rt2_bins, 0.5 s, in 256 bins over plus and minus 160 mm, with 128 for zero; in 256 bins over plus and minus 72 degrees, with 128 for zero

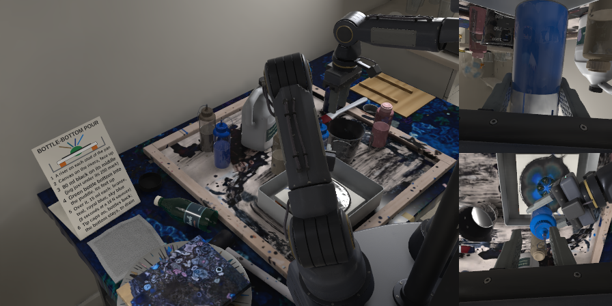R 467 -28 1142, 0 0 -100, -51 86 0, 36. L 498 -4 976, 82 -48 -31, 51 86 0, 56. Base. Camera -463 538 1854, 74 -21 -64, -27 -96 0

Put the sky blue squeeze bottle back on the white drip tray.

0 128 129 132 128 128 128 172 180 204 119 128 128 148 139 128 128 128
